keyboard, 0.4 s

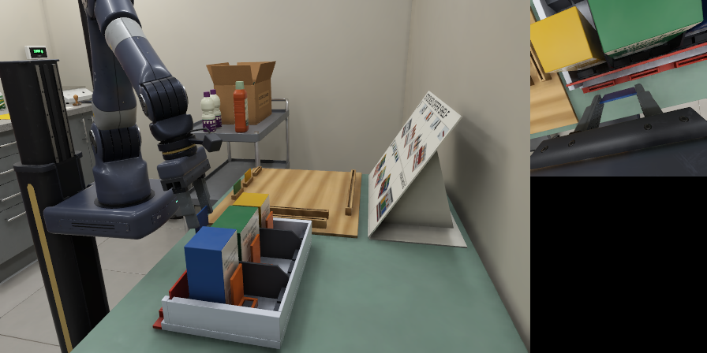R -135 298 671, 21 98 -5, -25 1 -97, 55. Base. Camera 1254, -1 32 95, 100 3 0

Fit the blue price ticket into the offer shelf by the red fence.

> a19 f2 s104 x6
